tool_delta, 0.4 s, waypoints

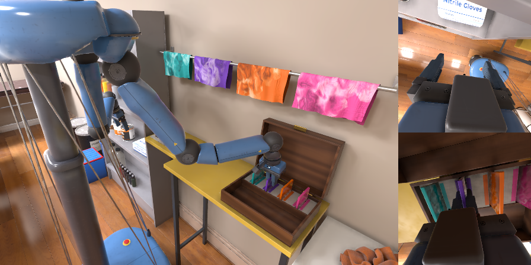R 319 623 795, 19 97 17, 68 0 -73, 12. L -509 640 1390, 17 97 19, 75 0 -66, 94. Base. Camera 693, 0 44 90, 100 -1 0

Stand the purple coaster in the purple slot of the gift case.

R500500502500500500518 L500500500 B500500500
